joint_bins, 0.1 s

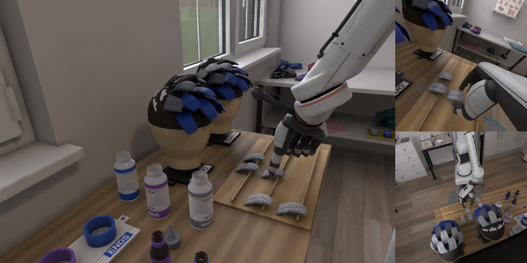R joints -20 7 145 -86 47 152, 478 2 70, 29 8 -95, 27 -96 0, 26, tips 21 34 176, 21 100 178, 9 61 105, -14 57 94, -31 56 85. Torso joints 441. Base. Camera 160 605 449, 66 -64 -39, -71 -70 -4

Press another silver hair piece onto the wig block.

131 134 128 120 125 137 47 128 128 128 128 128 128 128 128 128 128 128 128 128 128 128 128 128 128 128
